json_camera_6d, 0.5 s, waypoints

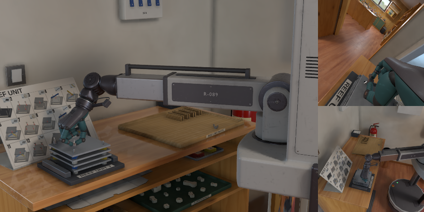R -293 139 1496, 1 97 24, -73 17 -66, 0, tips 18 35 104, 19 60 104, 7 33 73, -8 29 67, -17 30 59. Base. Camera 627, -1 -97 -25
{"arm": {"position": [-0.293, 0.139, 1.496], "rotation": [0.683, 0.167, -0.711, -0.730, 0.172, -0.662], "gripper": 0.000, "thumb": [0.018, 0.035, 0.104], "index": [0.019, 0.060, 0.104], "middle": [0.007, 0.033, 0.073], "ring": [-0.008, 0.029, 0.067], "little": [-0.017, 0.030, 0.059]}, "base": [0.000, 0.000, 0.000]}

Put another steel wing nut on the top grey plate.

{"arm": {"position": [-0.294, 0.146, 1.497], "rotation": [0.686, 0.166, -0.709, -0.728, 0.164, -0.666], "gripper": 0.000, "thumb": [0.018, 0.037, 0.103], "index": [0.020, 0.056, 0.101], "middle": [0.007, 0.033, 0.073], "ring": [-0.008, 0.029, 0.065], "little": [-0.016, 0.031, 0.060]}, "base": [0.000, 0.000, 0.000]}
